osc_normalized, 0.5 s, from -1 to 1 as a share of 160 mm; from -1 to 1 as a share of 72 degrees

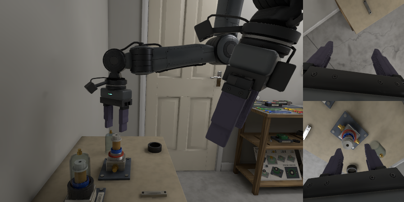R 417 -190 148, 1 0 -100, 80 -60 1, 53. L 202 116 253, 19 -17 -97, -67 -74 0, 94. Base. Camera 352 384 344, -9 -98 -19, -100 8 4

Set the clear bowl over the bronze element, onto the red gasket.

[0.026, -0.120, 0.001, -0.007, 0.000, 0.794, -0.48, 0.000, 0.000, 0.000, 0.000, 0.000, 0.000, -1.00, 0.000, 0.000, 0.000]
